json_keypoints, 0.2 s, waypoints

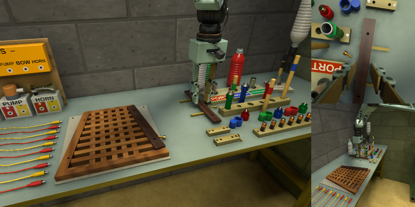R 782 -734 50, 0 0 -100, 0 100 0, 42. Base. Camera 152 -356 429, 84 -23 -50, -27 -96 -2
{"arm": {"points": [782.0, -734.6, 169.7, 781.7, -765.0, 49.5, 781.8, -703.1, 49.8]}, "base": [0.0, 0.0, 0.000]}

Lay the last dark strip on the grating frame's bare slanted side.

{"arm": {"points": [781.7, -734.1, 165.0, 781.9, -765.2, 45.0, 781.8, -703.2, 45.0]}, "base": [0.0, 0.4, 0.000]}
